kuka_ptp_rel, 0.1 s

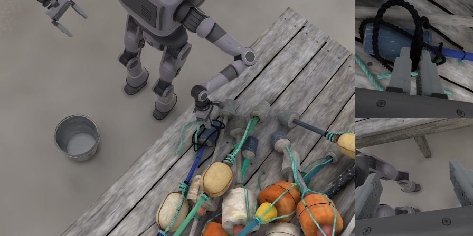R joints 78 36 -50 91 -59 90 -33, 426 -90 1181, -23 74 -63, 97 14 -19, 94. L joints -45 60 34 121 -145 94 119, 252 579 896, 2 50 -87, 95 27 17, 14. Torso joints 422. Camera 950 760 2450, -36 -18 -91, -66 74 11

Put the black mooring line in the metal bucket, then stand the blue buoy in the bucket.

R: PTP_REL {A1 -0.01, A2 0.03, A3 0.02, A4 -0.16, A5 0.03, A6 0.09, A7 -0.14}
L: PTP_REL {A1 -0.03, A2 -1.57, A3 5.25, A4 2.36, A5 1.94, A6 1.62, A7 -2.96}
L: GRIP(6.8)
